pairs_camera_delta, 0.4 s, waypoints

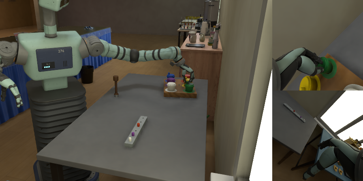R -474 42 914, 0 94 35, 88 16 -44, 81, tips 13 -10 103, 18 89 104, 3 90 105. L 324 -57 1521, 0 94 35, -97 -9 23, 9, tips 12 -29 105, 21 -48 106, 5 -52 105. Base. Camera 575, 0 -94 -35

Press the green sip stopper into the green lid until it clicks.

R: position x=+0 y=+0 z=+0 thumb thumb_x=+0 thumb_y=+0 thumb_z=+0 index index_x=+0 index_y=+0 index_z=+0 middle middle_x=+0 middle_y=+0 middle_z=+0 | L: position x=+0 y=-13 z=-5 rotation rx=+0.2 ry=-0.2 rz=-0.2 grip=+21 thumb thumb_x=+1 thumb_y=+11 thumb_z=+0 index index_x=-1 index_y=-12 index_z=+0 middle middle_x=+0 middle_y=-8 middle_z=+0 | base forward=+0 left=+0 turn_left=+0.0
